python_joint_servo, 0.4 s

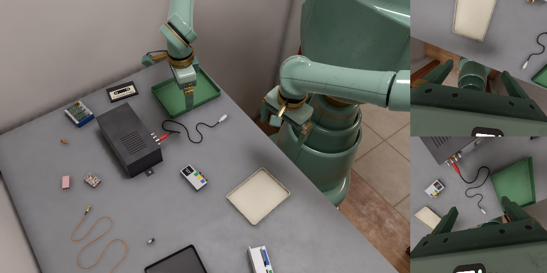R joints 93 41 -85 84 123 -112 105, 553 -246 180, 0 0 -100, -42 -91 0, 100. L joints 112 15 -111 98 -103 84 -125, 451 32 166, 0 0 -100, 0 -100 0, 110. Torso joints 321. Base. Camera 992 292 947, -40 -41 -82, -71 70 0
right.servo_j([1.620, 0.709, -1.476, 1.471, 2.143, -1.956, 1.833])
right.gripper.move(0.100)
left.servo_j([1.946, 0.261, -1.941, 1.719, -1.799, 1.470, -2.183])
left.gripper.move(0.110)
torso.move(0.321)
base.move(0.000, 0.000, 0.000)

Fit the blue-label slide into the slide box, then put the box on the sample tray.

right.servo_j([1.620, 0.708, -1.475, 1.470, 2.143, -1.956, 1.832])
left.servo_j([1.945, 0.260, -1.942, 1.718, -1.799, 1.470, -2.183])
base.move(0.009, 0.000, 0.008)
